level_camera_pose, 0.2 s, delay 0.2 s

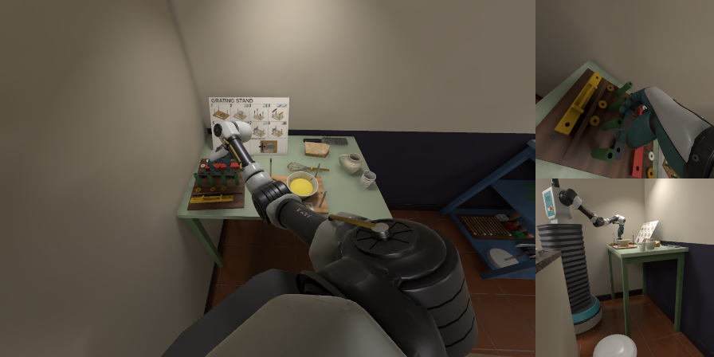R -207 582 552, 0 100 0, -100 0 3, 32, tips 15 23 124, 24 70 125, 6 70 126, -10 40 67, -21 39 59. Base. Head -36 49. Camera 1548, 0 75 66, 100 0 0
R448646388500600500400500503032t500500500i500500500m500500500r500500500l500500500 B500500500 E500500

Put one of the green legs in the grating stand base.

R448651388500600500400500503032m500500499
